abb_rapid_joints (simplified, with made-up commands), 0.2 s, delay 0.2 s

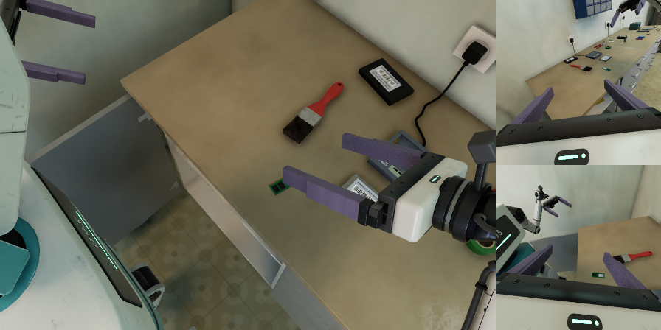R joints 69 45 -37 90 -54 89 -25, 455 -111 1190, -12 88 -46, 94 -4 -33, 128. L joints -24 37 75 131 -66 90 -34, 318 373 1125, 73 -57 -37, -63 -77 -6, 128. Torso joints 380. Camera 206 -214 1640, 32 33 -89, 75 -66 2
T_ROB_R: MoveAbsJ [68.9,44.9,-37.0,90.0,-54.3,89.0,-25.3], v10, fine, tool0;
T_ROB_R: g_MoveTo 128.0;
T_ROB_L: MoveAbsJ [-23.6,36.6,75.4,130.7,-66.1,90.0,-34.2], v10, fine, tool0;
T_ROB_L: g_MoveTo 128.0;
Set_torso [380.0];

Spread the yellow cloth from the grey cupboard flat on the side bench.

T_ROB_R: MoveAbsJ [65.1,47.4,-36.0,93.9,-54.3,87.1,-27.1], v150, fine, tool0;
T_ROB_R: g_MoveTo 88.0;
T_ROB_L: MoveAbsJ [-23.9,35.8,73.2,131.5,-67.7,89.4,-34.9], v80, fine, tool0;
T_ROB_L: g_MoveTo 88.0;
